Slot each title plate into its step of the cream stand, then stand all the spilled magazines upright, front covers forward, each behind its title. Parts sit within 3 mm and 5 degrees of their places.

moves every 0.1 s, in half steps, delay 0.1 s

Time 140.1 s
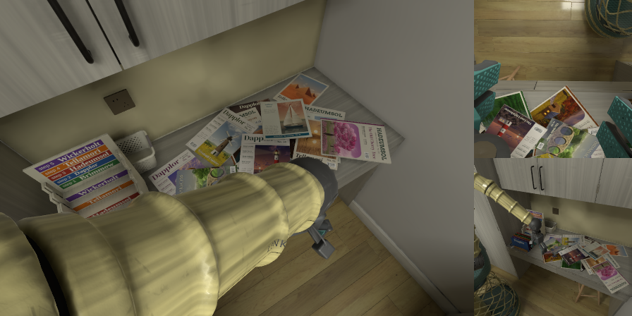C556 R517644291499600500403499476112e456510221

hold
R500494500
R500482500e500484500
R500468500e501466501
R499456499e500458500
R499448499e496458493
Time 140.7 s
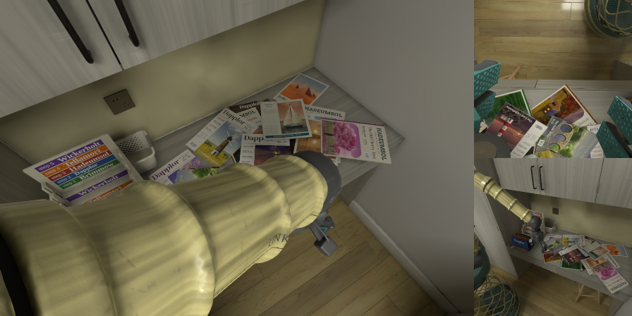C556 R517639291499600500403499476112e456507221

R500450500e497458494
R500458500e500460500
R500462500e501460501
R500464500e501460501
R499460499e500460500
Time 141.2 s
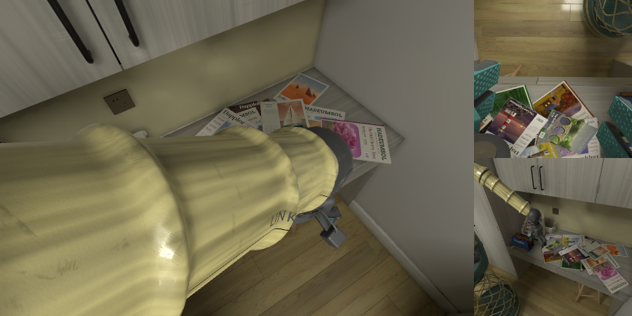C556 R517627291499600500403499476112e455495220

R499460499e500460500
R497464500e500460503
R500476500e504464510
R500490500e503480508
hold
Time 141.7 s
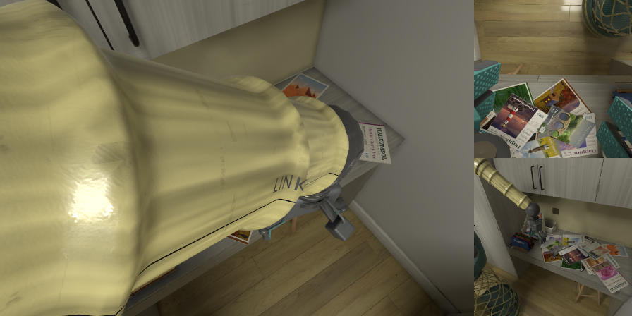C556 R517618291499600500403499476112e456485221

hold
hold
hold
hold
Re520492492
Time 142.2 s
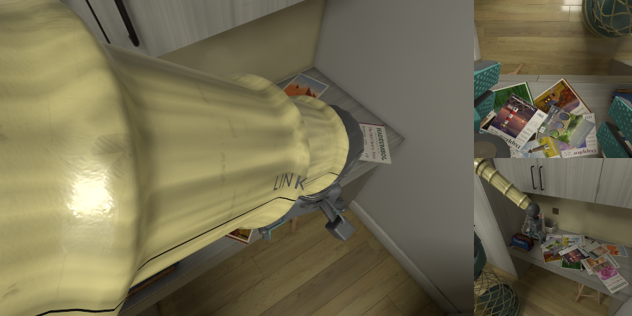C556 R517618291499600500403499476112e456484221

Re533486487
hold
hold
hold
hold
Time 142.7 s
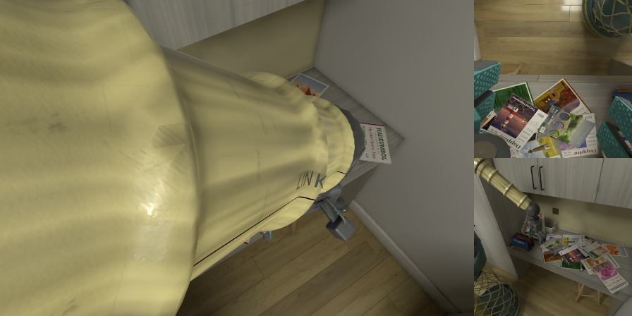C556 R517618291499600500403499476112e460482220

hold
hold
B500500498
B500500493
B500500485
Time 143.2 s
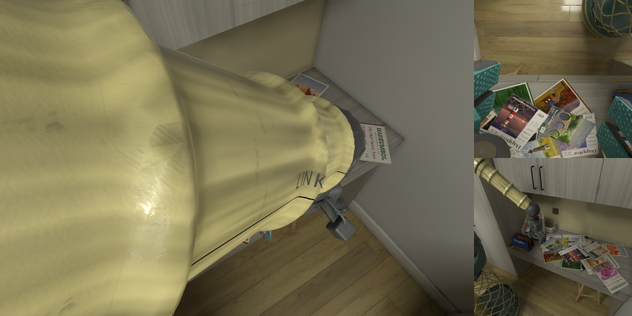C556 R518618291499600500403499477112e460482220

B500500478
B500500472
R501500499 B500500466
B500500459
R501498499 B500500453
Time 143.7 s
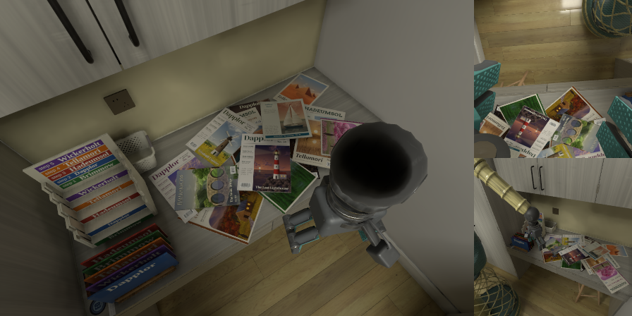C556 R532618282499600500401499487112e466482218

B500500447
B500500442
B500500438
B500500434
R500500497 B500500429
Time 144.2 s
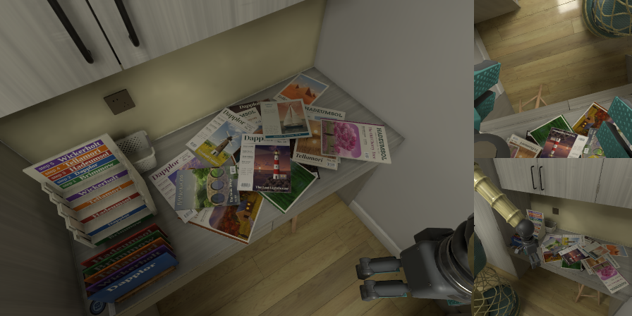C556 R558618260499600500400499508112e480482211

B500500426
B500500423
B500500420
B500500418
B500500418
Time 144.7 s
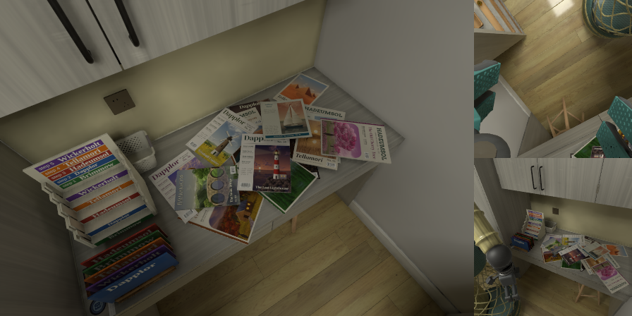C556 R585618221499600500407499537112e495482198

B500500417
R500498500 B500500416
B500500417
B500500418
B500500419
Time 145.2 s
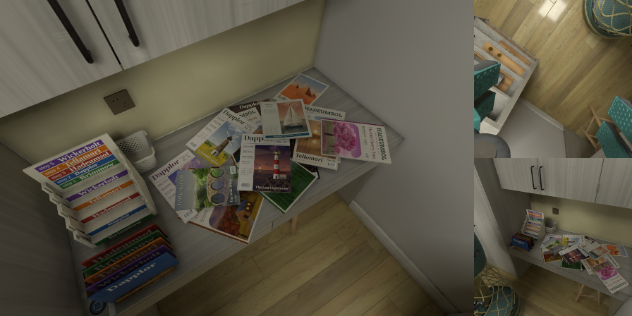C556 R600618173499600501423499564112e508482179

B500500422
B500500425
B500500428
R499500501 B500500431
B500500435
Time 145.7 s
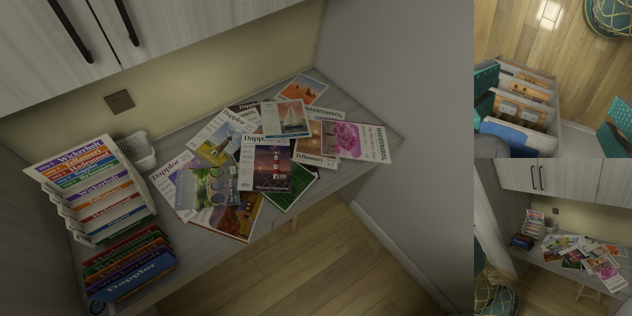C556 R599618127499600501445499584112e513482159

B500500440
B500500445
R500498503 B500500451
B500500457
R500500503 B500500462
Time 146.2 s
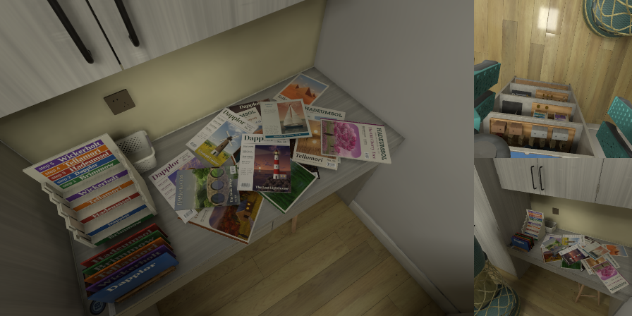C556 R591618094500600501464499593112e513482143

B500500468
B500500476
R500498503 B500500483
R501498504 B500500489
hold
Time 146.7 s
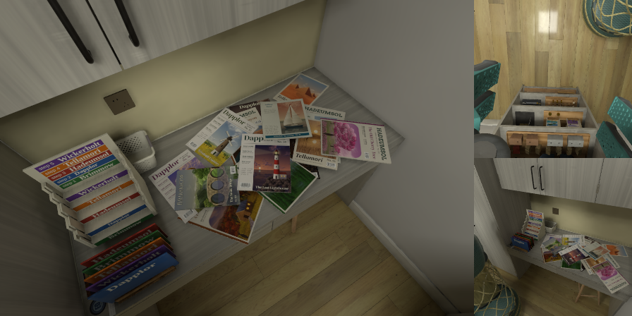C556 R585618080500600501474499596112e512482136

B505500499
B513500500
B521500500
B530500500
B539500500
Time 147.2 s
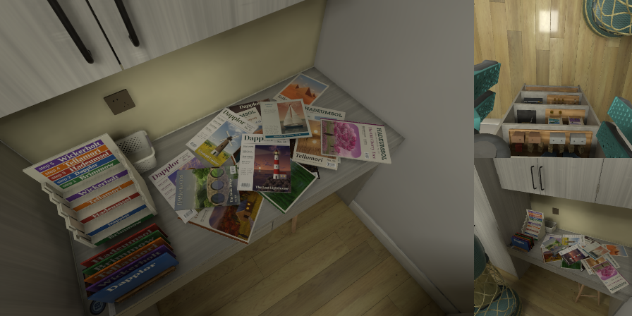C556 R591618082500600501474499597112e516482137

B546500500
B552500500
B558500500
B562500500
B566500500
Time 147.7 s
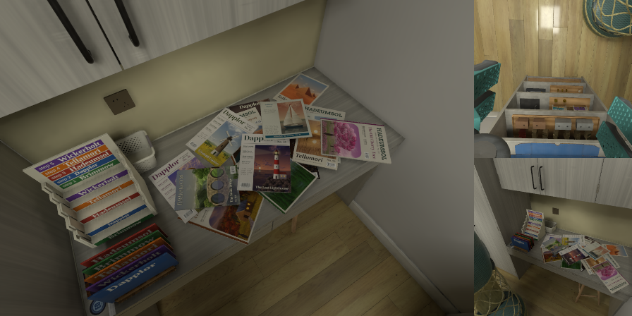C556 R618618089500600501474499597112e542482144

B568500500
B569500500
B569500500
R499500501 B568500500
B565500499
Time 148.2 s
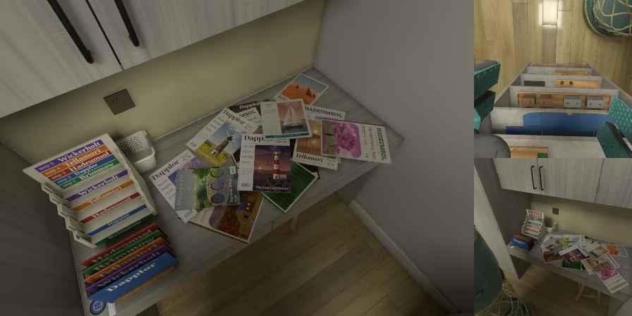C556 R654618099500600501474499597112e578482153

B560500499
B555500500
B549500500
B543500500
B535500500
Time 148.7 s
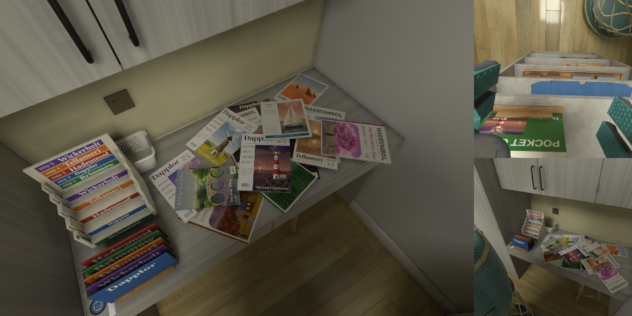C556 R684618107500600501474499597112e608482162

B526500500
B517500500
B509500500
B502500502
B500500507
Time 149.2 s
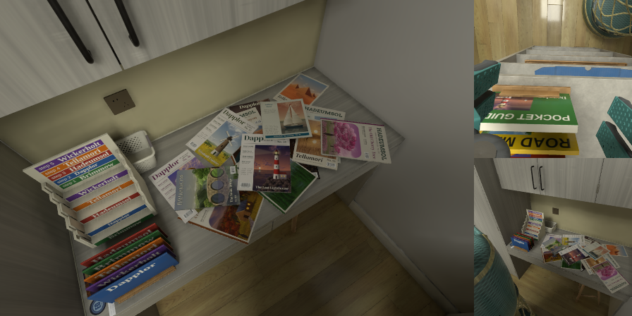C556 R694618110500600501474499597112e621482165

B500500513
B499500519
B499500525
B500500531
R500498503 B500500536
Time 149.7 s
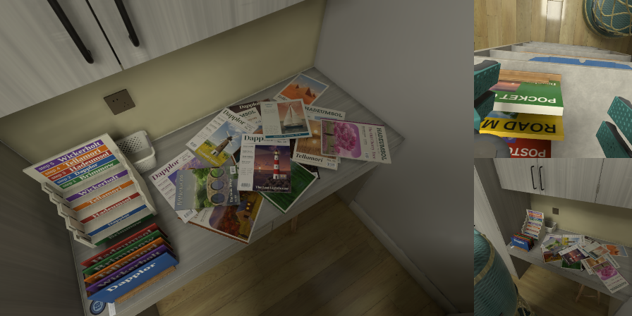C556 R698618119500600501468499595112e622482169

B500500542
B500500547
B500500552
B500500557
B500500562
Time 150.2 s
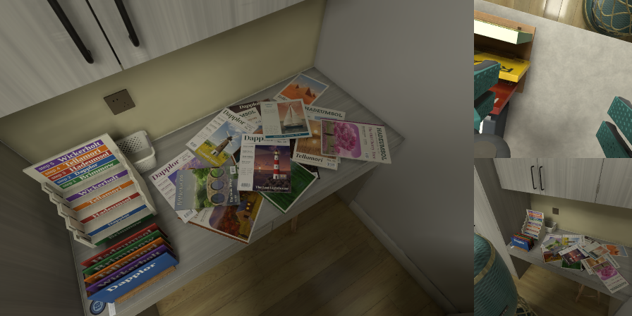C556 R707618146499600501452499587112e623482181

R500500503 B500500565
B500500569
B500500572
B500500575
B500500578
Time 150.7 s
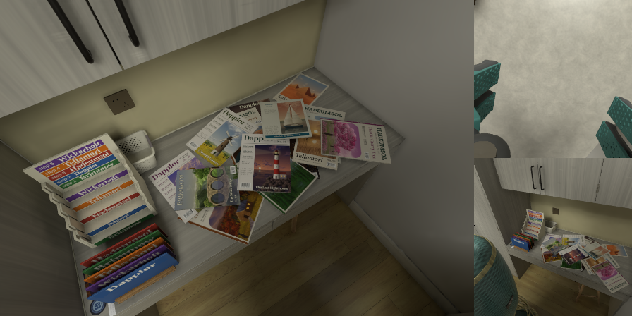C556 R711618188499600501430499572112e620482199

B500500581
B500500582
B500500583
B500500584
B500500584
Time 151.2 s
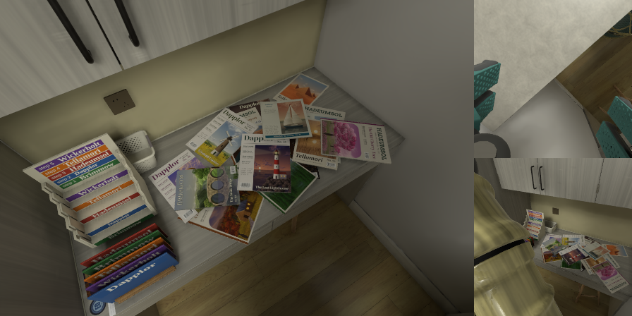C556 R701618236499600500412499547112e612482219

B500500584
B500500584
B500500583
B500500581
B500500580
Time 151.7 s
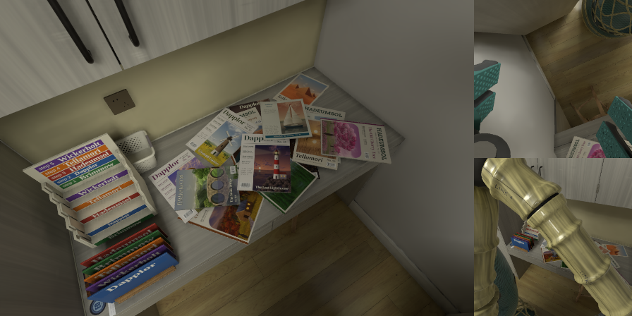C556 R675618281499600500401499517112e596482236

B500500578
B500500575
B500500571
B500500568
B500500564
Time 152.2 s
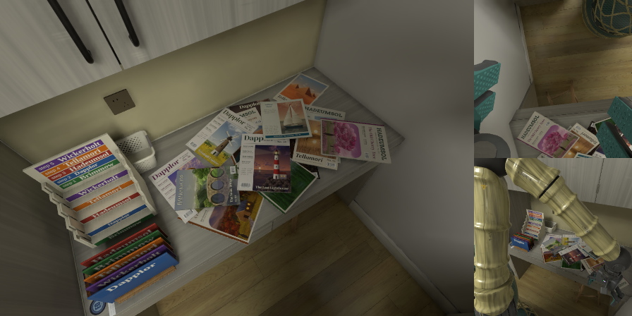C556 R642618312499600500401499488112e579482246

B500500560
B500500556
B500500551
B500500546
R501500499 B500500541
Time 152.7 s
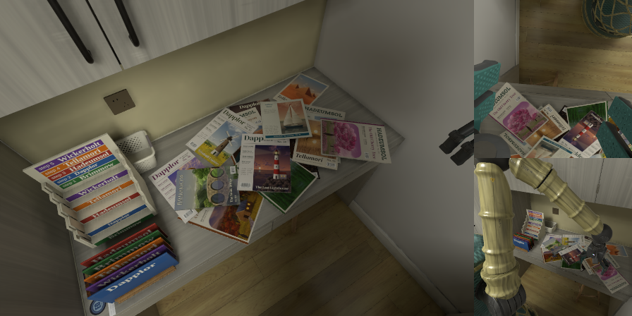C556 R612618328499600500406499467112e563482251

B500500535
B500500529
R501498499 B500500524
B500500518
R501500499 B500500512
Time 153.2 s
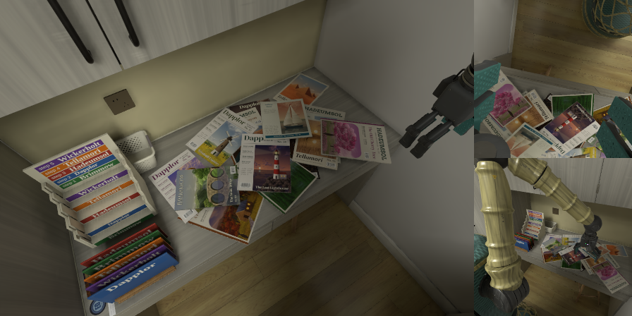C556 R594618334499600500410499456112e554482252

hold
hold
hold
hold
hold
hold
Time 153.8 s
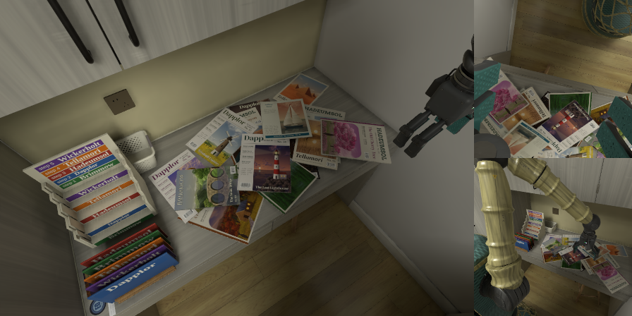C556 R592618334499600500411499455112e553482252

R497502500
R489508500499500501500
R480514500496502504500
R473522501494502506500
R465528501493502507500
R455534500492504508500
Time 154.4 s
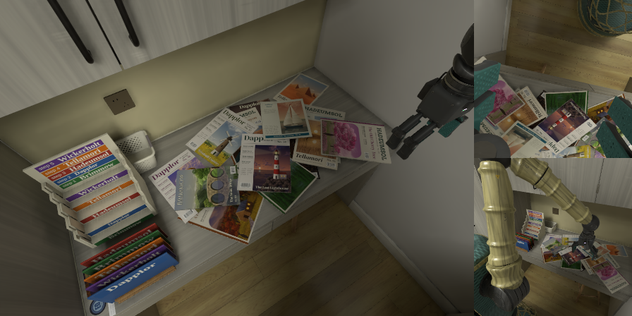C556 R588621334497600497411496455112e553483254

R443540497490504513500
R436546496489506514500e507512544
R429550491486506514500
R419554487483506517500
R411556484482508518500
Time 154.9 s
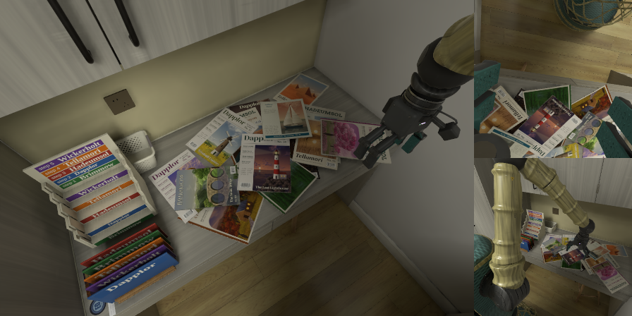C556 R573633334486598487410482461112e554486265

R405558479479510518500e511526565
R397558473476512521500e511530568
R390554466475514523500e517532574
R385550459470514524500e520536576
R381546455469516525500e523542579
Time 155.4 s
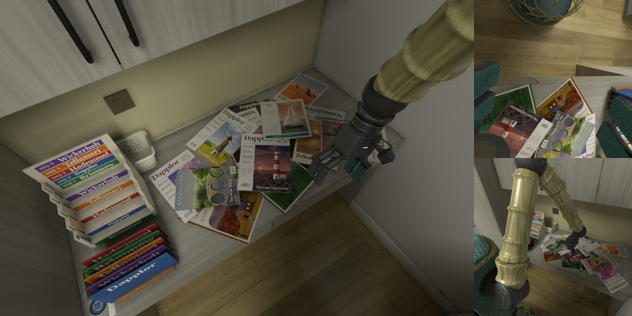C556 R546648327468589469412460476112e556494283

R377540450466518525500
R373530446463520525500
R371520445460520525500
R373510446459520524500
R377500448459522524500
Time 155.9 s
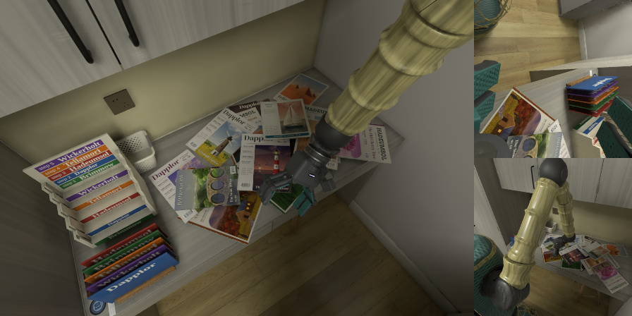C556 R512658313444566450422438507112e561507304

R383494450459524524500e537570579
R391492456460522520500e542576579
R401492463465522516500e544580575
R410496469470522513500e547582572
R419500473476520507500e551586568
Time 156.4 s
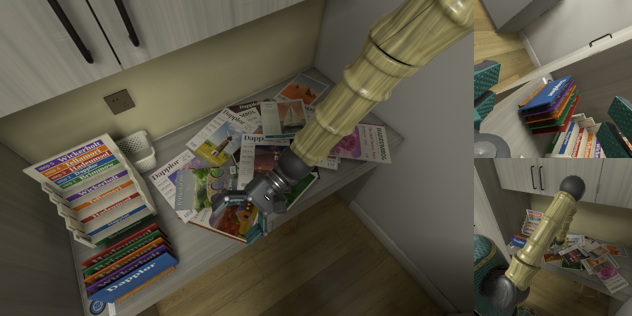C556 R481657301424534445438436545112e568526324

R429504477480520503500e554588562
R441506483482520499500e557590557
R449504489483518494500e559590551
R455500494484518493500e558588544
R460498500484518493500e562586540
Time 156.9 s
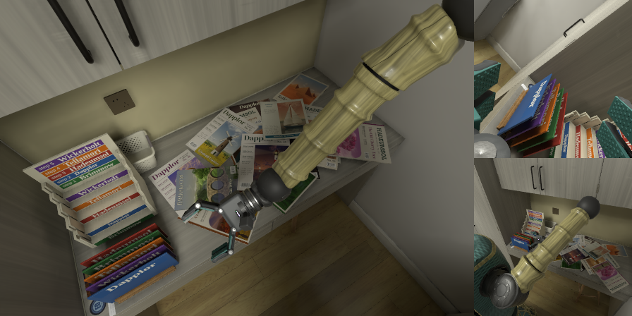C556 R462658295415524453448446567112e582549340

R469496506486518492500e561588533
R477492511486516492500e564584527
R484490516484516490500e564582521
R490490521484516490500e561578516
R496488524484514490500e562574511
